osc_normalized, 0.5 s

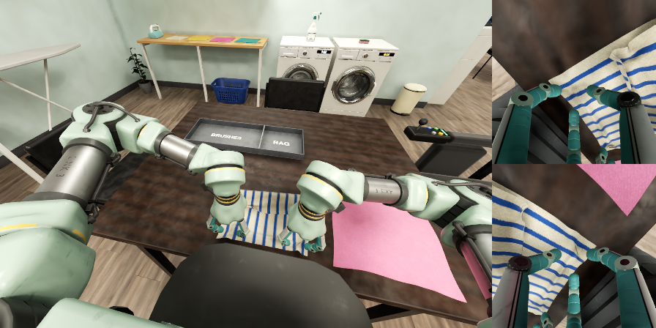R 343 -82 40, 0 0 -100, -100 0 0, 45, tips 0 -31 147, 27 15 146, -27 15 147. L 342 110 41, 0 0 -100, 100 1 0, 45, tips 0 31 146, 27 -15 146, -27 -15 147. Base. Camera 106 17 537, 70 14 -70, 20 -98 0

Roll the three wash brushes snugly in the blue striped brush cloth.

[-0.035, -0.008, -0.144, 0.000, 0.000, 0.000, 0.37, 0.000, 0.000, 0.000, 0.000, 0.000, 0.000, 0.000, 0.000, 0.000, -0.038, 0.031, -0.146, -0.013, 0.000, 0.000, 0.36, 0.000, 0.000, 0.000, 0.000, 0.000, 0.000, 0.000, 0.000, 0.000, 0.000, 0.000, 0.000]
